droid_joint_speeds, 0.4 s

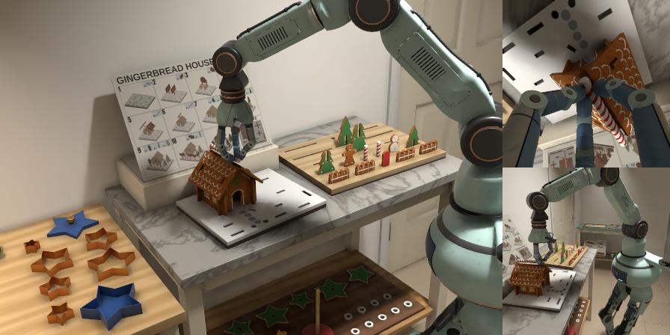R joints -2 30 81 -1 62 9, 561 17 1037, 1 -1 -100, 99 -11 2, 7, tips 0 -10 145, 16 8 147, -7 1 145. Torso joints 289. Camera 101 1226 1628, 30 -85 -44, -95 -31 -5

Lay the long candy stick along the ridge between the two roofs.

[-0.02, -0.01, 0.05, -0.05, -0.10, 0.00, 1.00, 0.000, 0.000, 0.000, 0.000, 0.000, 0.000, 0.000, 0.000, 0.000, 0.000]
